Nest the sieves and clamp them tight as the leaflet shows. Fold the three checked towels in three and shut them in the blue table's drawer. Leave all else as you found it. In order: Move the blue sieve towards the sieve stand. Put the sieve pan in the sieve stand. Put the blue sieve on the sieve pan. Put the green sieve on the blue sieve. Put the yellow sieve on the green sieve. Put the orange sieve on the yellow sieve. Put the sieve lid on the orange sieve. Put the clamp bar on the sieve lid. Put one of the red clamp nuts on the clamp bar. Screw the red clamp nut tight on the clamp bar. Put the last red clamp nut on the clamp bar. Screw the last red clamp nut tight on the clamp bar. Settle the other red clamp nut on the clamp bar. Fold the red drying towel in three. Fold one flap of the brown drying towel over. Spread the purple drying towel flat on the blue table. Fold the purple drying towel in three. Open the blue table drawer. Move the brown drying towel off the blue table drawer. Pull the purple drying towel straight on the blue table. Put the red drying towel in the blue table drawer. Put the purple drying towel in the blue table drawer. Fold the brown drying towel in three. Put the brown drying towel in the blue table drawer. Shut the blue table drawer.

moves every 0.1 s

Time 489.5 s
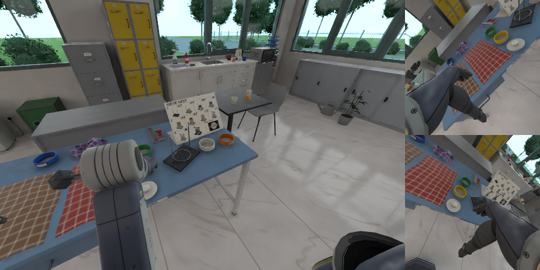C535 R457594318500600500474500597096t515488623i521606624m504606625r487607622l472604602e482596241 L378597282500600500526500403096t515512623i521394624m504394625r487393622l472396602e387602205 E485535

hold
R501499500
hold
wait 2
R502499501
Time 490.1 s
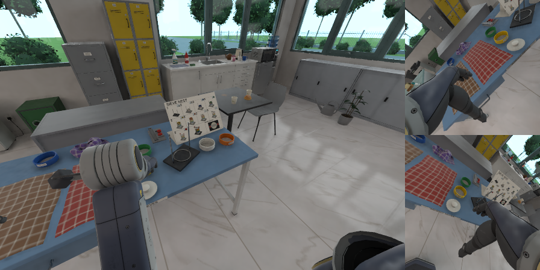C535 R457594318500600500474500597096t515488623i521606624m504606625r487607622l472604602e482596241 L378597282500600500526500403096t515512623i521394624m504394625r487393622l472396602e387602205 E485535

R504498504501501501500
R506497508502502501500e500504508
R508497512503503502500e501507513
R511497515503503502500e502509515
